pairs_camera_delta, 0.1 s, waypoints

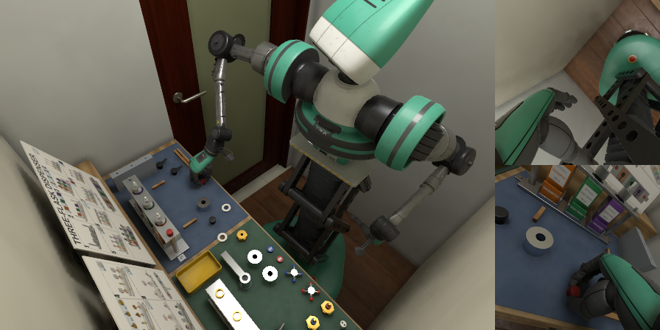R -179 63 1237, 0 66 75, -88 37 -32, 14, tips 15 32 125, 24 60 126, 6 61 126, -10 40 66, -22 39 59. L 422 229 1140, -25 -23 94, -64 -69 -34, 96, tips 15 12 123, 21 -106 124, 4 -106 125, -13 -107 122, -28 -104 102. Base. Camera 1846, 0 -66 -76

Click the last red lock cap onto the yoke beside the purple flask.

R: position x=-1 y=-1 z=-1 rotation rx=+0.0 ry=-0.3 rz=-0.3 grip=-14 thumb thumb_x=+1 thumb_y=+16 thumb_z=-5 index index_x=-1 index_y=-4 index_z=-2 middle middle_x=+0 middle_y=-7 middle_z=-3 ring ring_x=+0 ring_y=+0 ring_z=-3 little little_x=+1 little_y=+0 little_z=-2 | L: position x=+0 y=+0 z=+0 rotation rx=+0.1 ry=-0.2 rz=+0.3 | base forward=+0 left=+0 turn_left=+0.0
